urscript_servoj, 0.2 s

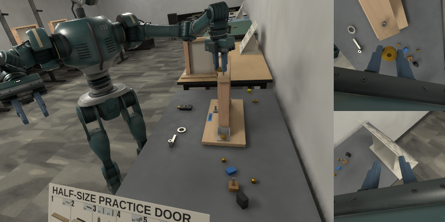R joints 67 76 -61 124 50 -59 50, 525 -309 1166, 81 7 -58, 9 -100 0, 38. L joints 79 42 -59 68 70 -108 113, 566 350 1113, 1 4 -100, 100 6 1, 28. Torso joints 496. Base. Camera 1123 -246 1378, -77 43 -48, 55 82 -14
servoj([1.1667, 1.3309, -1.0656, 2.1685, 0.8748, -1.0237, 0.8670]) # right
rq_move(167) # right
servoj([1.3740, 0.7381, -1.0309, 1.1844, 1.2263, -1.8900, 1.9755]) # left
rq_move(190) # left
set_torso([0.496])
set_base([0.000, 0.000, 0.0000])

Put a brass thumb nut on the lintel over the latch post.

servoj([1.1677, 1.3306, -1.0651, 2.1678, 0.8759, -1.0248, 0.8661]) # right
servoj([1.4223, 0.8329, -1.0559, 1.1987, 1.3128, -1.9043, 2.0032]) # left
rq_move(255) # left
